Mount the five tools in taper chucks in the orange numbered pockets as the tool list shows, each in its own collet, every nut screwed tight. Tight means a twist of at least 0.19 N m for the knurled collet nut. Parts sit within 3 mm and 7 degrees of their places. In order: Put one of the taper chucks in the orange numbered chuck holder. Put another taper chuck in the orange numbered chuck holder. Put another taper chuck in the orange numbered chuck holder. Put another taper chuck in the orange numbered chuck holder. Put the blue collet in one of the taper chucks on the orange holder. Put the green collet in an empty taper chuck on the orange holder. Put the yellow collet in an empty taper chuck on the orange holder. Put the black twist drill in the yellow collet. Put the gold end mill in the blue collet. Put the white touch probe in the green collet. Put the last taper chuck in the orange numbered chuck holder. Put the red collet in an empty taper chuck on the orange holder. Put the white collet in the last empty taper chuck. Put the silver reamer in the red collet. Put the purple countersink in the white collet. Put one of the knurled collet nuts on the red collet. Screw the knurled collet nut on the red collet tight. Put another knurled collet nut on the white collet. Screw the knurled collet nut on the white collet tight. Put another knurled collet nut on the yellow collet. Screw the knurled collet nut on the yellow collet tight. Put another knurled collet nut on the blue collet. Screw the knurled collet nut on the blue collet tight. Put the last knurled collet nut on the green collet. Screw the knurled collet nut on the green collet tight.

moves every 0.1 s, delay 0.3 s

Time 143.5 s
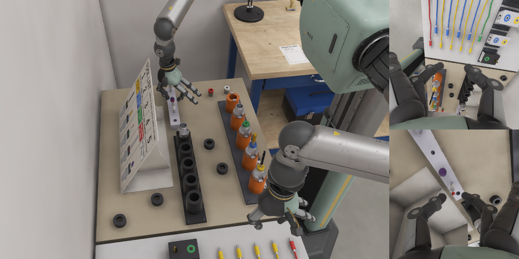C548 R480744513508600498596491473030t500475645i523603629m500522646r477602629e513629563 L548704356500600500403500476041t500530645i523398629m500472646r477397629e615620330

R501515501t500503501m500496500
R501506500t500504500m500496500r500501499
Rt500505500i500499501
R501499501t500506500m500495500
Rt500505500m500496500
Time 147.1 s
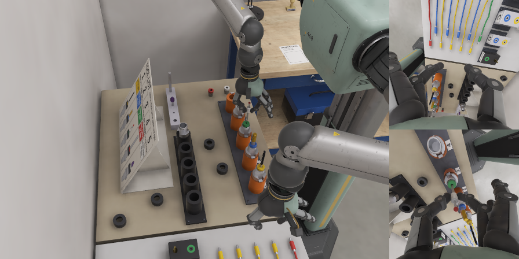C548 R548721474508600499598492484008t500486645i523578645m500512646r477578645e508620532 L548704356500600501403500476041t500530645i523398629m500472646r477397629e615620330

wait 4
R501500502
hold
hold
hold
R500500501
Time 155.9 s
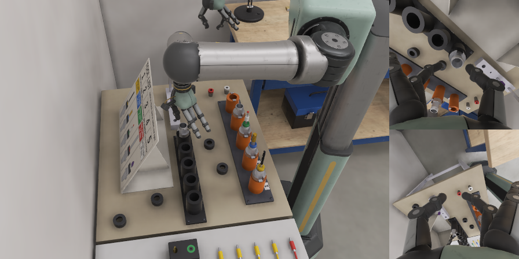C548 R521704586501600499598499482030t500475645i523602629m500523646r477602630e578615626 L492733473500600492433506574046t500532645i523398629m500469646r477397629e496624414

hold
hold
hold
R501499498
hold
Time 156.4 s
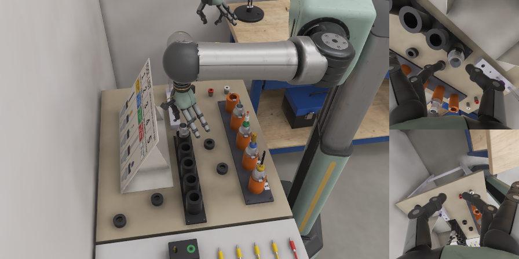C548 R519703590500600500599500485030t500475645i523602629m500523646r477602630e581616627 L491734473500600493433506574046t500532645i523398629m500469646r477397629e496625415

hold
R501499497 L501499498
R501498496 L501499497
hold
hold
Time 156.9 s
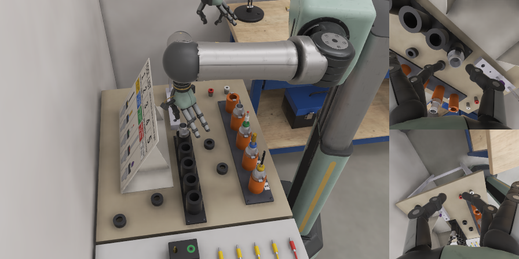C548 R519703590500600500599500485030t500475645i523602629m500523646r477602630e580616627 L491734473500600493433506574046t500532645i523398629m500469646r477397629e496625415

hold
L500506499
L500513499500501500500t500499500m500501500
L501517498
L501518498t500494499i500502502m500510498r500502501
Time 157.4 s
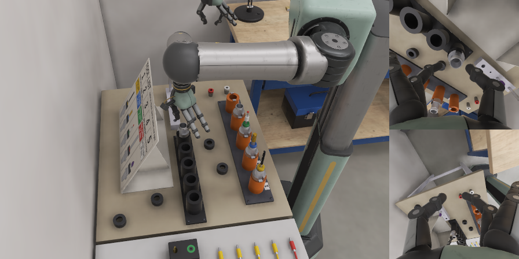C548 R519703590500600500599500485030t500475645i523602629m500523646r477602630e580616627 L491734472500600493433506574046t500532645i523398629m500469646r477397629e496625414

L501515498t500499500i500500499m500501500r500501500
L501509499t500497500m500503500r500499499
L501504499t500495501m500503501
Lt500491501m500508501r500499499
Lt500489500m500511500
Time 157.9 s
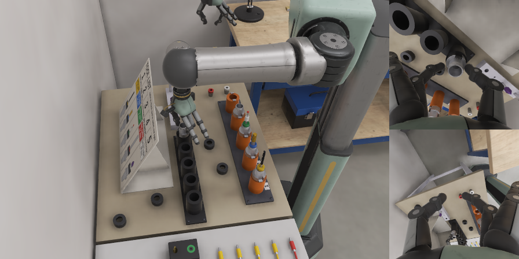C548 R519703590500600500599500485030t500475645i523602629m500523646r477602630e580616627 L491742472500600492434506575038t500530644i523398630m500475646r477399631e496630416

Lt500494499m500504499
Lt500490496i500498498m500515494r500503503
Lt500481491i500501501m500529485r500504504
Lt500476489i500504503m500535481r500506505
Li500505504m500533482r500506505
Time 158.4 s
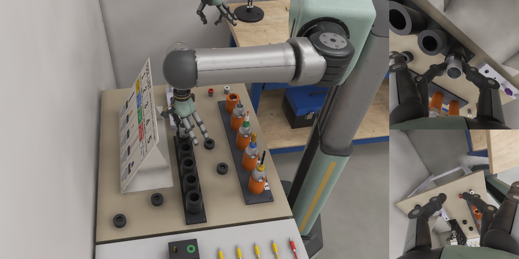C548 R519703590500600500599500485030t500475645i523602629m500523646r477602630e580616627 L491743473500600493434506575027t500524646i523402633m500479647r477398629e496631416

Lt500474489i500506504m500535481r500506505
Li500506504r500507505
Lr500507505
Li500505503r500507504
L502497498i500505503r500507504
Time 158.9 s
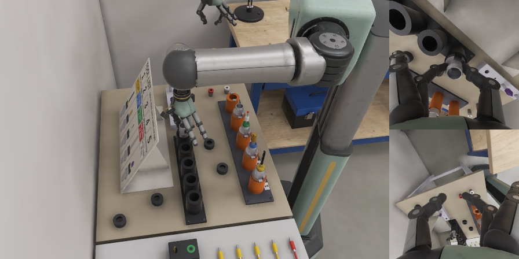C548 R519703590500600500599500485030t500475645i523602629m500523646r477602630e580616627 L491744472500600493434506575024t500523644i523407637m500481645r477404635e496631416

L502487498i500505503r500506504
L501475498i500504502r500507504e501482498
L501466499
L501460500i500502501r500502501
L502459501500499500500i500503501r500501500
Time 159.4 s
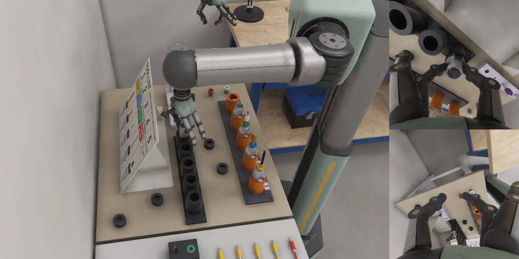C548 R519703590500600500599500485030t500475645i523602629m500523646r477602630e580616627 L491741472500600492434506575024t500523644i523415642m500481645r477415642e496628415

L503461503500498500500
L510469509500493500500e504473509
L519479518500487500500i500503501r500503501e502478520
L529488527499481500500e498494527
L534493533500477500500e498498533
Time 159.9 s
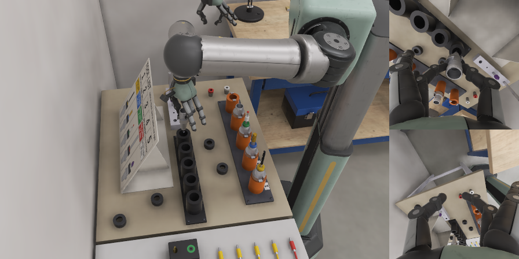C548 R519703590500600500599500485030t500475645i523602629m500523646r477602630e580616627 L492722473500600493433505574024t500523644i523419644m500481645r477419644e498618413

L537497535500475500500e500495538
L537498536500474500500e501500540
L538499535500474500500e501508538
L538499535500474500500e502510537
L537500536501474500500e506503539
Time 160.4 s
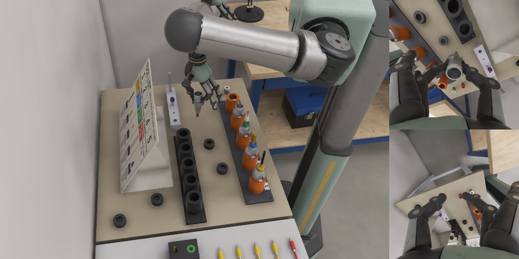C548 R519703590500600500599500485030t500475645i523602629m500523646r477602630e580616627 L507717488503600493411505545024t500523644i523422645m500481645r477422645e498611428

L536501536501474500500e509502540
L536502534500475500500e509508538
L534503531500476500500e509515535
L528504526501480500500e508513527
L522506520501485500500
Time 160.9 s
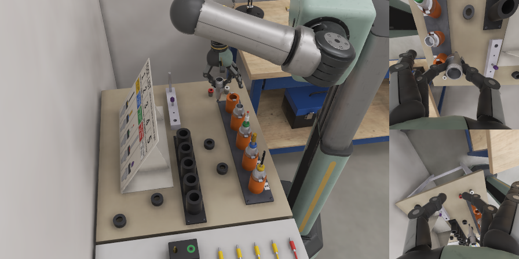C548 R519703590500600500599500485030t500475645i523602629m500523646r477602630e580616627 L527718509506600495400506497024t500523644i523422645m500481645r477422645e500614450

L514509511500491500500
L507511504500496500500
L503507500501498500500
L501501499
hold
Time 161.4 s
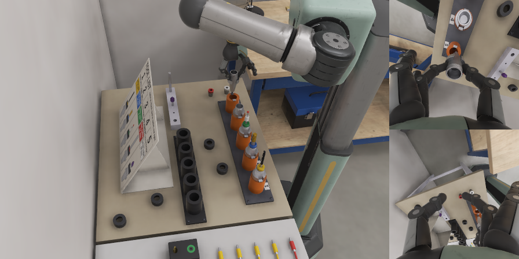C548 R519703590500600500599500485030t500475645i523602629m500523646r477602630e580616626 L541722522507600497407506464024t500523644i523422645m500481645r477422645e504621465

hold
hold
L502504499
L503511498501501500500
L503517498
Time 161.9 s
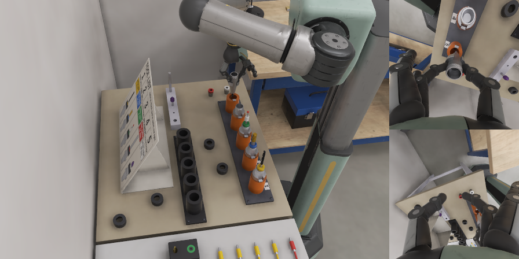C548 R519703590500600500599500485030t500475645i523602629m500523646r477602630e580616626 L542724523507600498407506463024t500523644i523422645m500481645r477422645e504623465

R501499498 L503520498501501500500
L503522499501501501500
L503522499
L502519499
L501517498
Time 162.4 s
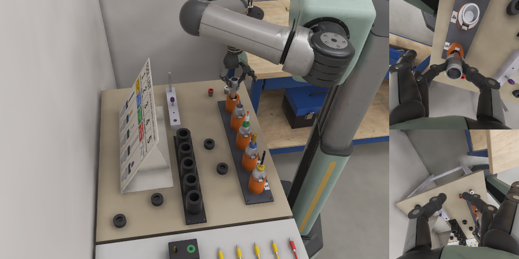C548 R519703590500600500599500485030t500475645i523602629m500523646r477602630e580616626 L543733523507600499407506464024t500523644i523422645m500481645r477422645e505630467

L502512498
L501507499
L501502499
hold
hold
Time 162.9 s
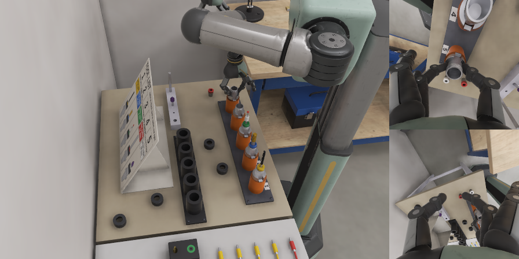C548 R519703590500600500599500485030t500475645i523602629m500523646r477602630e580616626 L543743523507600499407506464024t500523644i523422645m500481645r477422645e505635468

Rt500496500m500504501 L501499498t500487496m500519493
R501498499t500495500m500505501 Lt500499500m500501500
Lt500501500m500499500
hold
Lt500501499
Lm500500499
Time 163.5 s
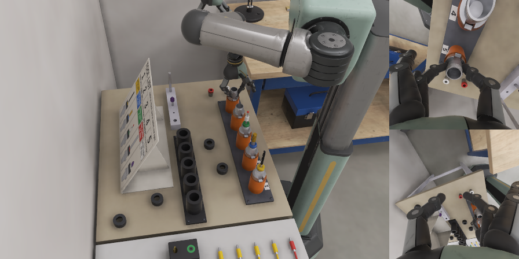C548 R519703590500600500599500485037t500472645i523602629m500527647r477602630e580616626 L543744523507600499407506464027t500524645i523422645m500479646r477422645e505636468

Lt500505500i500498499m500496500r500498499
L501497499t500509500i500488494m500490500r500488494
L501488499i500483491m500490501r500486492
R501500497500499500500e498500500 L500478497t500505501i500484490m500493501r500486492e498483496
R502507491500494499500e492499498 L496471490501502500500i500488491r500487491
R502517484500489499500e486498496 L491470480501503500500i500492493r500489492
R502528475500482499500e477502493 L484475468500505500500i500491492r500492493
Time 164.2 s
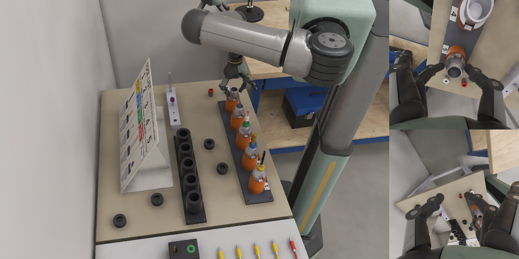C548 R519703590500600500599500485039t500471645i523602629m500528647r477602630e580616626 L543742523507600499407506464042t500531644i523412640m500472646r477413641e505634468

R502535467500476499500 L479482457500507501500t500499500
R502539464500473499500 L476484451500508501500i500493494
R502540464500472499500 L475484448500508501500i500496496
R503540464500472499500e460520482 L476484448500508501500i500496496
R503540465500473499500e461524480 L476484449500508501500i500499499
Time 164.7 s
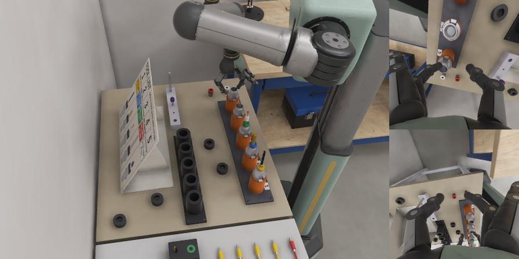C548 R520715580502600500599498511040t500471645i523602629m500528647r477602630e570616623 L536728510506600499404505472047t500533645i523401633m500469647r477399630e500622453

R503540465500473499500e461529475 L476484449500508501500
R503539465501473499500e465533474 L476485449500508501500e510482443
R503536467501475500500 L476484448500508501500
R502531471500478500500 L475483449500508501500
R502523479500484500500 L476484448500508500500
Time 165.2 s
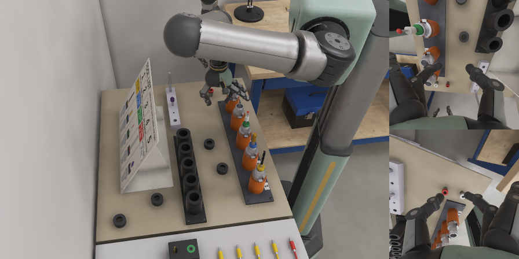C548 R520738561505600503579494560040t500471645i523602629m500528647r477602630e547627612 L521719482504600500401504487046t500533645i523397629m500469647r477398629e497613421

R502514487500490500500 L476485449500507500500
R502506494 L476484449500508501500e530493450
L476484451500508502500
R501499501 L478485456500507501500
L481488462500506501500
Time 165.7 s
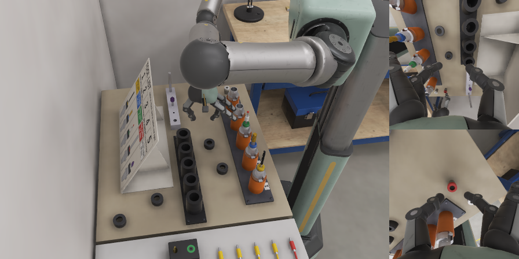C548 R520754548504600506553492585040t500471645i523602629m500528647r477602630e535639600 L507711453503600500400503502046t500533645i523397629m500469647r477398629e509607387

L487491473500505501500
L492494483
L496497492499501500500
hold
hold
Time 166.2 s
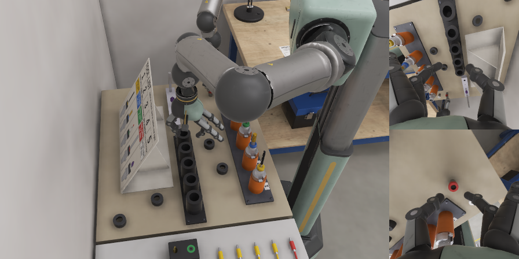C548 R521754547504600506552493585040t500471645i523602629m500528647r477602630e534639600 L496704431501600501401501515046t500533645i523397629m500469647r477398629e524607367

hold
hold
hold
R501500501 L501499501
R501500502 L501499502
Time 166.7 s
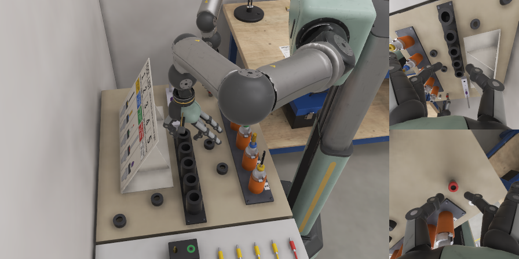C548 R521754547504600506552493585040t500471645i523602629m500528647r477602630e534639600 L494703429501600500401501516046t500533645i523397629m500469647r477398629e525607366

hold
hold
L502499501
hold
R501503501
R500509503
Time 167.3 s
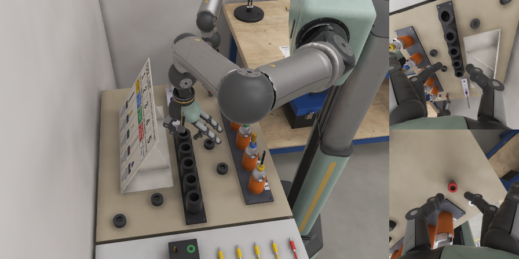C548 R521754548504600506552493585040t500471645i523602629m500528647r477602630e535639600 L494703429501600500401501516046t500533645i523397629m500469647r477398629e525607367

R499514503t500501499m500498499
R500518502t500505499i500499501m500492498r500499501
R501517502t500502500i500500499m500498500r500500499
R501512501t500504500m500496500
R501507500t500506501m500495501
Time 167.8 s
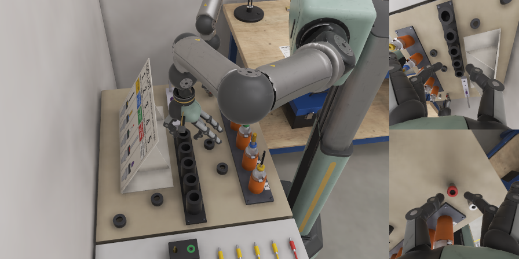C548 R520759549505600506552492585038t500471645i523602629m500527647r477602630e535641600 L494703429501600500401501516046t500533645i523397629m500469647r477398629e525607367

Rt500510500i500502498m500491500
hold
Rt500505499i500503497m500492498r500503497
Rt500508497i500499500m500486495r500501500
Rt500511495i500496503m500480491r500497502
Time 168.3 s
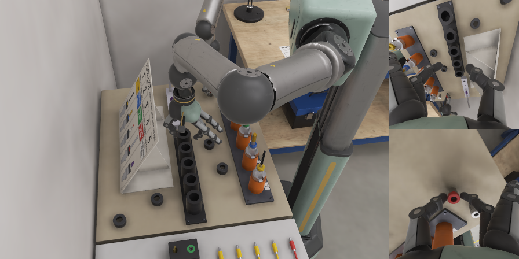C548 R520764549504600506552492585022t500479645i523599633m500519647r477598633e534645599 L494703429501600500401501516046t500533645i523397629m500469647r477398629e525607367

Rt500512495i500495504m500482492r500495504
Rt500513495i500496503m500480492r500494505
Ri500498502r500493505
Ri500498501
Rm500481492
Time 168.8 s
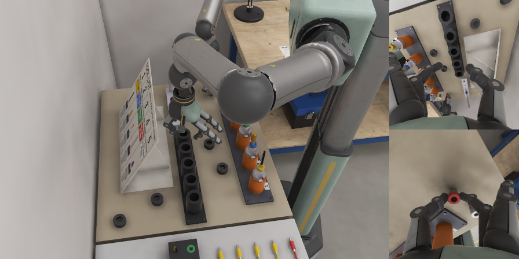C548 R520764549504600506552493585019t500480645i523592638m500517646r477595635e535645599 L494703429501600500401501516046t500533645i523397629m500469647r477398629e525607367

R501493499i500498501r500496502
R502483498i500496502r500496502
R503473491i500495503r500496502
R506465479500501500500i500495503r500495503e490482490
R510461469501502500500i500495502r500495502e483478482
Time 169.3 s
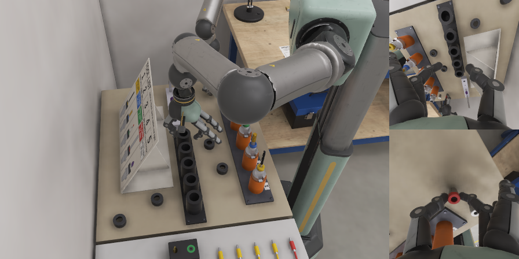C548 R520762549504600506552493585019t500480645i523589640m500517646r477587641e535645599 L494703429501600500401501516046t500533645i523397629m500469647r477398629e525607367

R512460463501503500500
R514461459500503499500
R517465458500503499500i500496502r500497501
R521469457500503500500e478477458
R525472456500503500500e479475451
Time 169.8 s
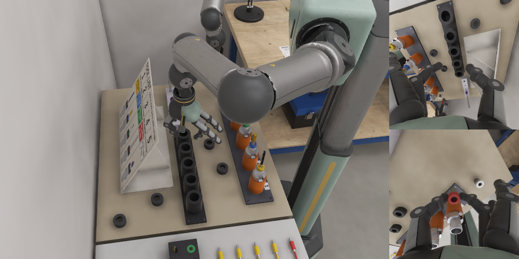C548 R524742534504600506555493583019t500480645i523581644m500517646r477580644e529635593 L494703429501600500401501516046t500533645i523397629m500469647r477398629e525607367

R528477457500503499500e483484452
R530483460500503499500e486484454
R527489467500503500500e490483454
R523496474e493493463
R517502483499501499500e497504476
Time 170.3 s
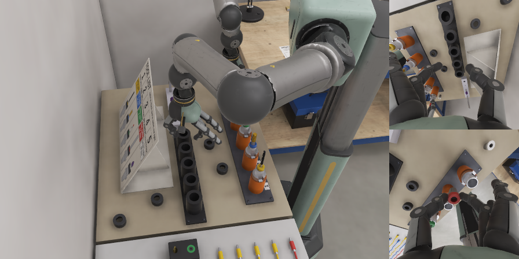C548 R536727510505600506560492580019t500480645i523578645m500516646r477578645e518625571 L494704429501600500401501516046t500533645i523397629m500469647r477398629e525607367

R510507490499501499500e498510487
R505508496e499509493
hold
hold
hold
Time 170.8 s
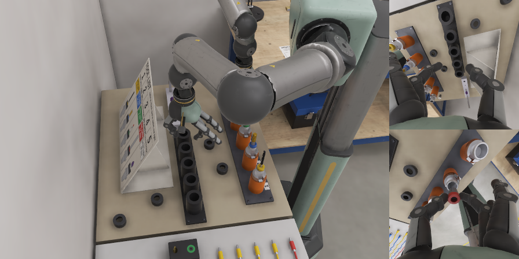C548 R545728498505600506562492578019t500480645i523577645m500517646r477578645e514622552 L494704429501600500401501516046t500533645i523397629m500469647r477398629e524607367

hold
hold
hold
hold
hold
R502500501
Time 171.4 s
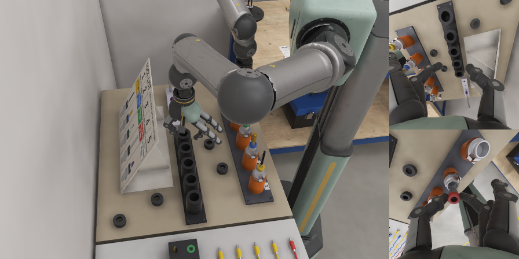C548 R545728498505600506562492578019t500480645i523577645m500517646r477578645e514623552 L494703429501600500401501516046t500533645i523397629m500469647r477398629e524607367

R502500502
hold
R501499501
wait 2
R500501501
R500502502499500501500
R500502502498500501500
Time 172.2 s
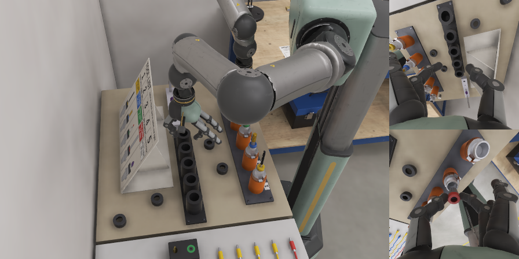C548 R545729498505600506562492578019t500480645i523577645m500517646r477578645e514623552 L494703429501600500401501516046t500533645i523397629m500469647r477398629e524607367

R500503502498500500500
R501507502
R501510502
R501512501
R501513500
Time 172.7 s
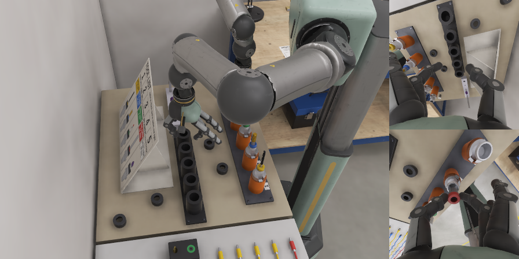C548 R545730499505600504562494578019t500480645i523577645m500516646r477578645e514624554 L494703429501600500401501516046t500533645i523397629m500469647r477398629e524607367

R502511500
R502508501
hold
hold
R501500501
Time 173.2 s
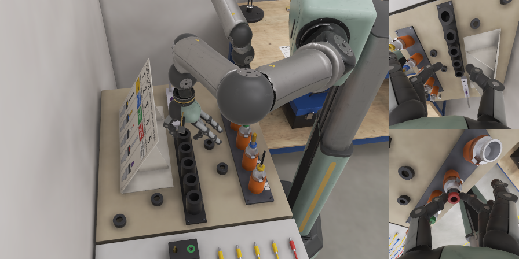C548 R545737499505600504562494578019t500480645i523577645m500516646r477578645e514630553 L494704429501600500401501516046t500533645i523397629m500469647r477398629e524607367

hold
Rt500510497m500486495
Rt500503499m500495499
R501499501t500499500m500501500
hold
Rt500499500
Rt500499500m500500499
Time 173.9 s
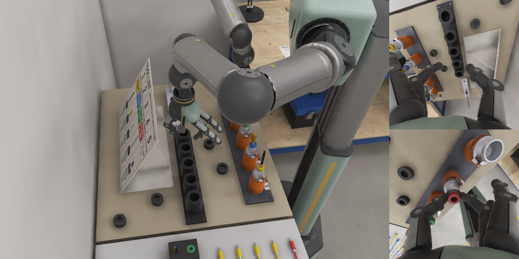C548 R545737499505600504562494578020t500480645i523577645m500517647r477578645e514631553 L494704429501600500401501516046t500533645i523397629m500469647r477398629e524607367

R501498501t500497500m500502500
R501490503t500492500i500508496m500508500r500508496
R499481508t500491500i500514492m500510500r500514493
R495482520t500494500i500519488m500507500r500518490
R490488533i500515490r500516490
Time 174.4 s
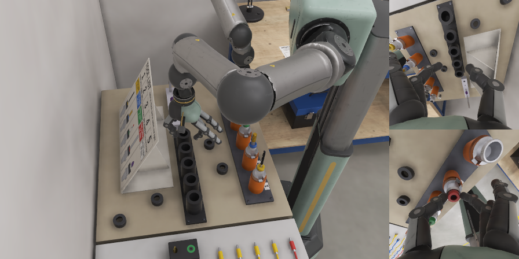C548 R545737499505600504562494578025t500477645i523577645m500520646r477578645e514630554 L494704429501600500401501516046t500533645i523397629m500469647r477398629e524607367

R487497546i500511492r500511492
R487505554501501500500i500508494e519494554
R490515556r500504496
R494522554
R498529551e530526551
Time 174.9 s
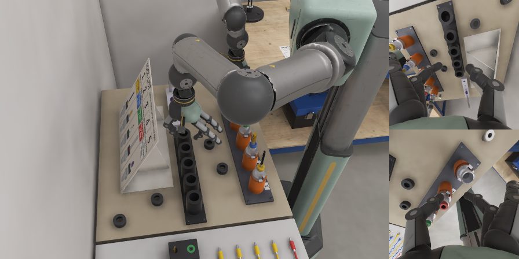C548 R540731516505600504562494578040t500470645i523598633m500527646r477599632e518623571 L494703429501600500401501516046t500533645i523397629m500469647r477398629e524607367

R500532547501500501500e535536551
R503532542e536535543
R504529536e533528532
R503522525501500501500e526524522
R502513515
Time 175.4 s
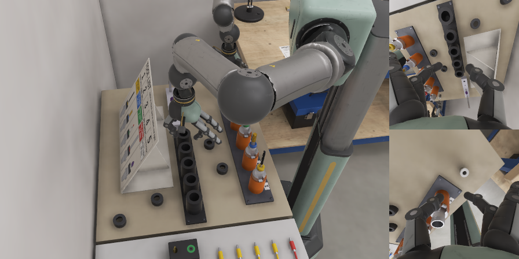C548 R537745544505600505563493578040t500470645i523602629m500527646r477602629e534633600 L494703429501600500401501516046t500533645i523397629m500469647r477398629e525607367

R501506507
hold
hold
hold
hold
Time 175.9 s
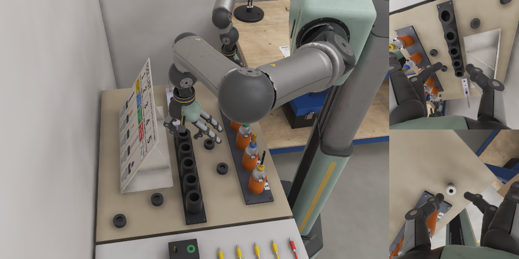C548 R538754554505600505563493578040t500470645i523602629m500527646r477602629e546643611 L494703429501600500401501516046t500533645i523397629m500469647r477398629e525607367

hold
hold
R501499499
hold
R501499499
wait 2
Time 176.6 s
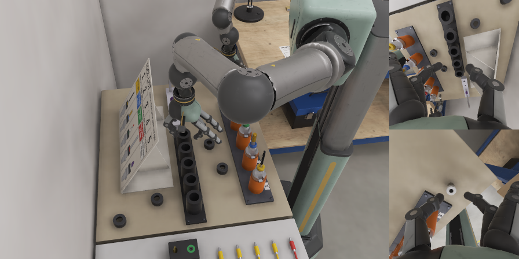C548 R538754554505600506563493578040t500470645i523602629m500527646r477602629e546643611 L494703429501600500401501516046t500533645i523397629m500469647r477398629e525607367

hold
R501506499
R501513498t500502500m500499500
R502517499m500498500
R501517499t500505499i500499501m500492499r500497502
R501514499t500503500i500500499m500498500r500501500
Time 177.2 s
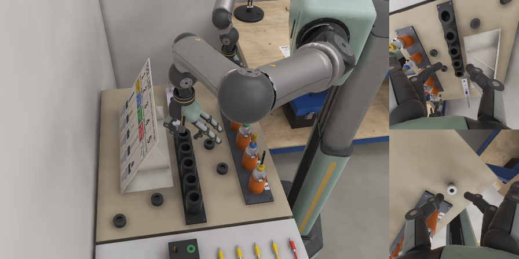C548 R538755553505600506563493578040t500470645i523602629m500527646r477602629e545644610 L494703429501600500401501516046t500533645i523397629m500469647r477398629e525607367

R501509500t500505500m500496500
R501504500t500507500i500501499m500495500
Rt500510500m500491500
Rt500501500m500498500
Rt500504498i500501499m500493497r500496503
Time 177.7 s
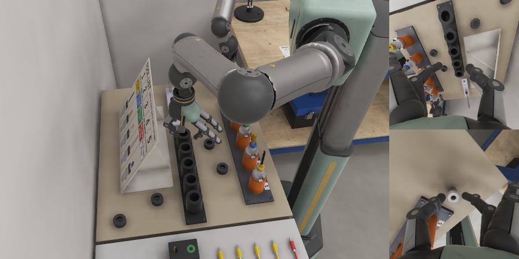C548 R538763553505600506562493578032t500474645i523600631m500523646r477603629e545649608 L494703429501600500401501516046t500533645i523397629m500469647r477398629e525607367

Rt500508496i500497502m500486494r500494505
Rt500511496i500494505m500483493r500494505
Rt500512496i500493505m500483494r500494505
Ri500495504m500484494r500494505
Ri500496503r500493505
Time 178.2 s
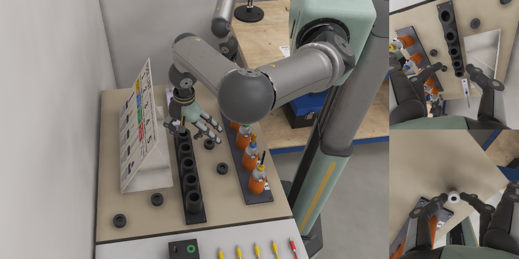C548 R538764553505600506563493578021t500479644i523599633m500518645r477600631e545649608 L494703429501600500401501516046t500533645i523397629m500469647r477398629e525607367

Rr500493504
R501497500r500493504
R501488499r500493504
R502477496500501500500i500499500r500493504
R503466487500502500500r500493504
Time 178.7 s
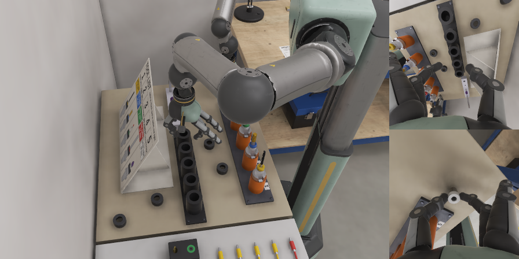C548 R538764553505600506563493578019t500480644i523589640m500517645r477590639e545649608 L494703429501600500401501516046t500533645i523397629m500469647r477398629e525607367

R504458477500503500500e482479486
R504455469500504500500i500496502r500496502e475476480
R505455465500504499500i500494503r500497501e472476472
R506459465501504499500e468468465 Le499500501
R505464466501504500500i500495503e471467463
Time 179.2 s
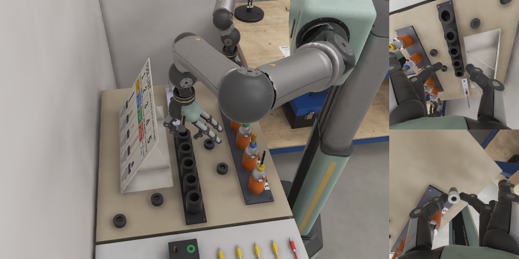C548 R539750547504600505565493576019t500480644i523588640m500517645r477581644e541642607 L494703429501600500401501516046t500533645i523397629m500469647r477398629e524607367

R505472471500504500500i500495502e479476469 Le499498502
R505481478500503499500e486480476
R503493485500502499500e489485481
R503503491e493496486
R501504496e497500495
